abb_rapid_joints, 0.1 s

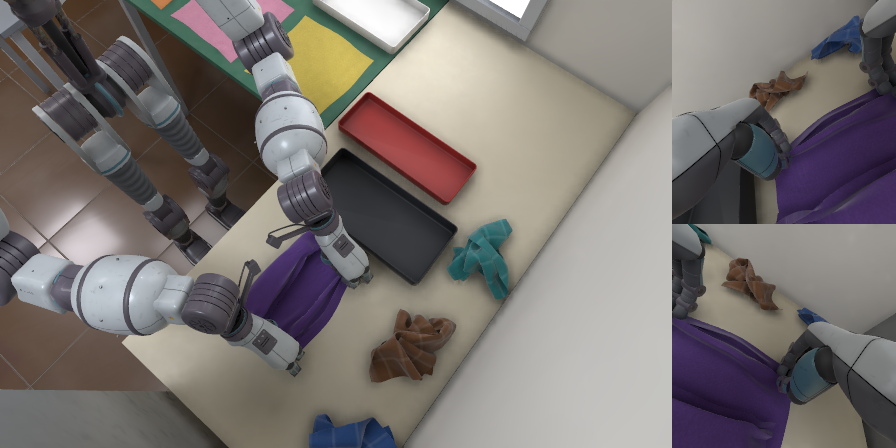R joints 21 25 -28 102 10 -71 32, 639 -166 18, -1 0 -100, 100 0 -1, 0, tips 23 52 149, 30 71 152, 6 73 152. L joints 24 16 -35 100 1 -74 38, 637 47 19, 0 -1 -100, -100 0 0, 0, tips 23 -52 150, 30 -70 152, 6 -73 152. Torso joints 568. Base. Camera 784 -165 1047, -22 27 -94, 78 63 0
T_ROB_R: MoveAbsJ [20.7,24.9,-27.7,102.2,10.1,-70.6,32.2], vmax, fine, tool0;
T_ROB_R: g_MoveTo 0.0;
T_ROB_R: Set_thumb [22.6,52.5,149.4];
T_ROB_R: Set_index [29.7,71.1,152.2];
T_ROB_R: Set_middle [6.1,73.1,152.1];
T_ROB_L: MoveAbsJ [23.7,16.2,-35.1,100.2,1.0,-74.3,38.4], vmax, fine, tool0;
T_ROB_L: g_MoveTo 0.0;
T_ROB_L: Set_thumb [22.6,-51.8,149.8];
T_ROB_L: Set_index [29.9,-70.2,152.5];
T_ROB_L: Set_middle [5.9,-72.5,152.5];
Set_torso [568.4];
Set_base [0.0,0.0,0.0];

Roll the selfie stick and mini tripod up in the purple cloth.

T_ROB_R: Set_thumb [22.6,51.4,150.5];
T_ROB_R: Set_index [29.7,70.1,152.8];
T_ROB_R: Set_middle [6.1,73.6,153.1];
T_ROB_L: MoveAbsJ [23.7,16.1,-35.1,100.1,1.0,-74.3,38.4], vmax, fine, tool0;
T_ROB_L: g_MoveTo 4.2;
T_ROB_L: Set_thumb [21.5,-47.2,151.9];
T_ROB_L: Set_index [29.8,-71.7,153.5];
T_ROB_L: Set_middle [5.9,-73.0,153.4];
Set_base [0.0,0.1,0.0];
